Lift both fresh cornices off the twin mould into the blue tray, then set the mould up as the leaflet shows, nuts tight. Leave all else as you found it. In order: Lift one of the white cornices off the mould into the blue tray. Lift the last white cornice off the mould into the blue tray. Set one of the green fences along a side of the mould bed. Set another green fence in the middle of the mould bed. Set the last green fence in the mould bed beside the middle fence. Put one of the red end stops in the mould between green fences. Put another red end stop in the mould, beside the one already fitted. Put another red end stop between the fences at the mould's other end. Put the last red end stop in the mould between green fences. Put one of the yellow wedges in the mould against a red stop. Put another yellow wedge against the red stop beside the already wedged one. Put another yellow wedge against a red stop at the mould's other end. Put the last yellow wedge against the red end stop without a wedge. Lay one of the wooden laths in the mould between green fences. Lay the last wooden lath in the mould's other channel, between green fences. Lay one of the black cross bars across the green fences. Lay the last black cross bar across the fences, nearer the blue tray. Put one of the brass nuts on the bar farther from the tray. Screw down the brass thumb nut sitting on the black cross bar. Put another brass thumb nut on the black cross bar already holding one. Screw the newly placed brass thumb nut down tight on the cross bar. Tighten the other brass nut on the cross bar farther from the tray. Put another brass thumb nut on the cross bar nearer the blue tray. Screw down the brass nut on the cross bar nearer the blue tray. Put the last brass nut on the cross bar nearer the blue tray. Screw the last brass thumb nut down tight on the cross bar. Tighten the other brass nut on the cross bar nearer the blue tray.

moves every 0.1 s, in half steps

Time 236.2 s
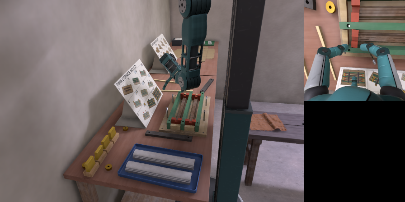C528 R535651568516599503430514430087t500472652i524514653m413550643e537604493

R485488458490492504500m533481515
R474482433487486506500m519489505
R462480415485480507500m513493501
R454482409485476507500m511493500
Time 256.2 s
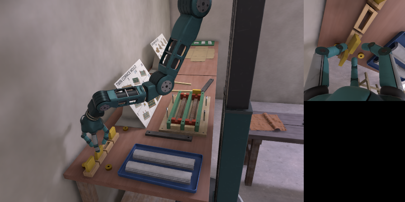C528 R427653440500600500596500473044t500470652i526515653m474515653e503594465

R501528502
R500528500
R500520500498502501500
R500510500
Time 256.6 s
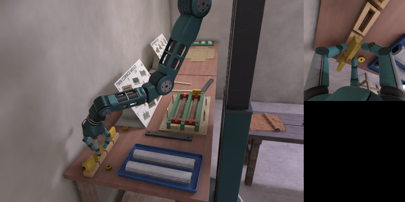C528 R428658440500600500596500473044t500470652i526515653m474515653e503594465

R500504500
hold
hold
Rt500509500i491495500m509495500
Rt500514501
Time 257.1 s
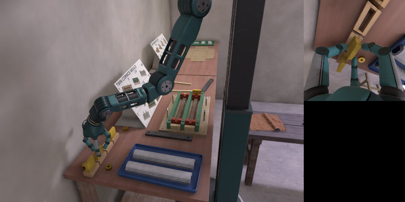C528 R428659440500600500596500472044t500470652i526515653m474515653e503594465

Rt500514500
Rt500509500
Rt500506499
Rt500508498i497498499m503498499
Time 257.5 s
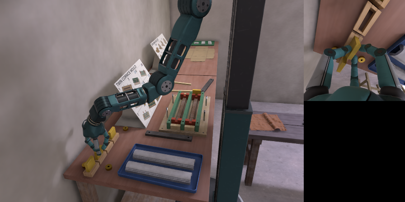C528 R428659440500600500596500472024t500483654i519511653m481511653e503594465

Rt500510497i496498499m505497498
Rt500512496i495497498m506496498
Rt500514494i494496498m507496497
Rt500515493i493496497m508495497
Rt500516491i492495496m509495495
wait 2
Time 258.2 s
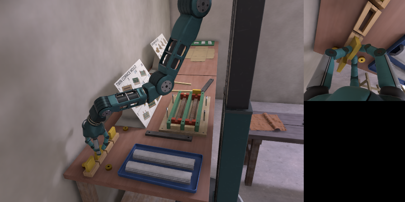C528 R427659440500600500596500472021t500485653i518510653m482510652e503594465

R500496500
R500490500
R500476500
R503466501
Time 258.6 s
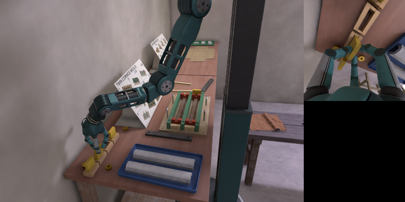C528 R427656440500600500596500472021t500485653i518510653m482510652e503594465

R503458501
R502454503
R506456510499504498500
R517462523497508499500
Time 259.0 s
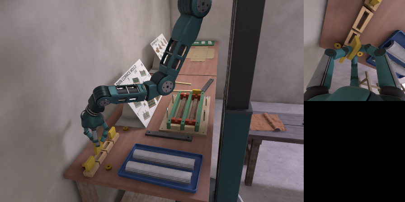C528 R429647442500600499596500470021t500485653i518510653m482510652e504594466

R533468541496516498500
R549472559494522499500
R562476572493530497500
R573480581493534497500
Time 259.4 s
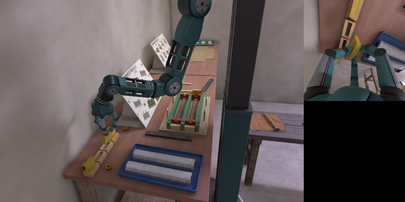C528 R439641454500600495589497454021t500485653i518510653m482510652e512599472

R577484584494536494500
R579490583497534492500
R578494581499534491500
R580498582500536493500
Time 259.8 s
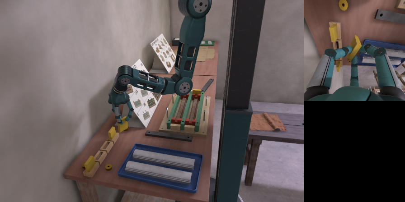C528 R456639471503600491575492434021t500485653i518510653m482510652e525603480

R580502582502536492500
R581502583502534492500
R579500583505532492500
R579496583505532492500
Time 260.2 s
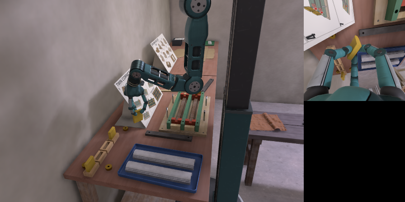C528 R471639486505599491558490419021t500485653i518510653m482510652e539605484

R577492584505532492500
R577490584507530493500
R575488585507528493500
R575486585508528495500
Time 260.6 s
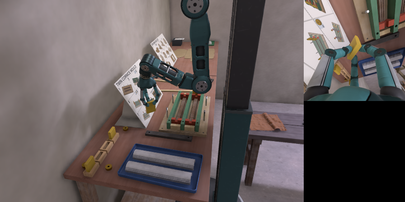C528 R489637505508599493536491407021t500485653i518510653m482510652e549604483

R574488586508526495500
R573492589510524496500
R571494590509524499500
R571496590510524501500
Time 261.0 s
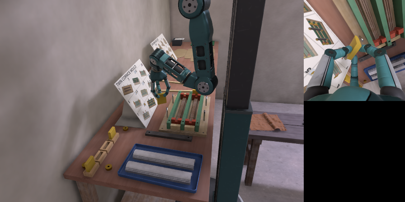C528 R502635521508600496521495402021t500485653i518510653m482510652e554603477

R573498589510524501500
R574500590511524502500
R574500590510522505500
R574498590509522506500
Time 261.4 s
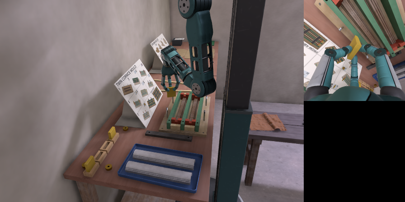C528 R519635541505600501502501400021t500485653i518510653m482510652e550603471

R574500590506524506500
R572506591503526505500
R571516592500526504500
R570522591499524503500
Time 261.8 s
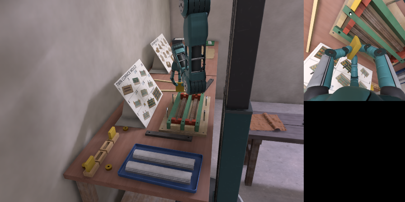C528 R534637560501600501483501401021t500485653i518510653m482510652e541604479

R559526578498520501500
R547528563498518501500
R530522540500512500500
R515512519
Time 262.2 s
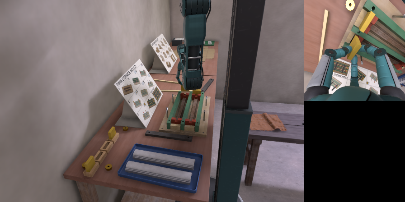C528 R543642571500600499473499404021t500485653i518510653m482510652e540604491

R503506505
hold
hold
hold
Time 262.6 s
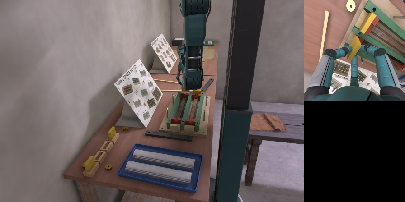C528 R543643571500600500473500404021t500485653i518510653m482510652e540604491

hold
R498500501498500501500
R498500501496500500500
R498502501491502501500
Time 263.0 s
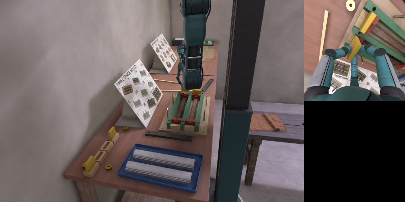C528 R543643571500600498473498404021t500485653i518510653m482510652e540604492

R498504501489502502500
R499506503489500502500
R498510501493500500500
R498516501
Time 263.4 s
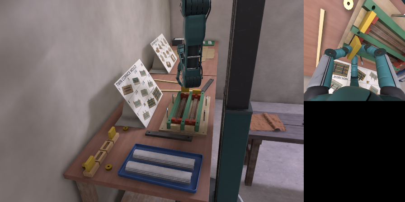C528 R542644571499600492472492404021t500485653i518510653m482510652e540604496

R498520497
R500524496
R500528496
R499530498
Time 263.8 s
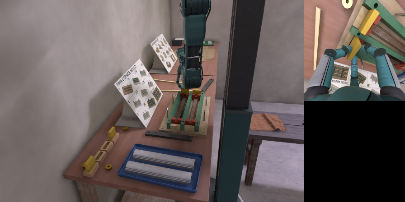C528 R542650571499600492472492404021t500485653i518510653m482510652e540604494

R499528498
R500524500
R500518500
R500510500
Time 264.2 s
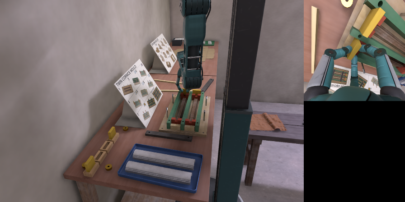C528 R542654571499600492472492404021t500485653i518510653m482510652e540604493

hold
R502502499
hold
hold
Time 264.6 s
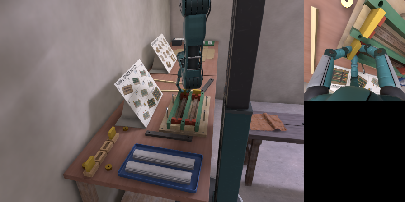C528 R542655571499600492472492404021t500485653i518510653m482510652e540604493

R499500498
Rt500489500i509505500m491505500
Rt500489498i509505499m491505499
Rt500490497i508505498m492505498
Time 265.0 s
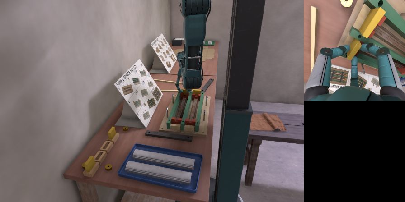C528 R542655570499600492472492404032t500479652i522513652m478513652e540604493

Rt500492499i508505500m492505500
Rt500499501i503502501m497502501
Rt500502502m499501502
Ri499499501
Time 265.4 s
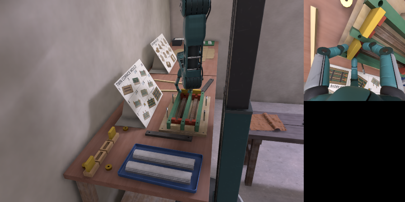C528 R542655570499600492472492404044t500474652i528516652m472516652e540604493

hold
Rt500501500
Rt500501500
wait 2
R500496500t500494500i499500500m501499500
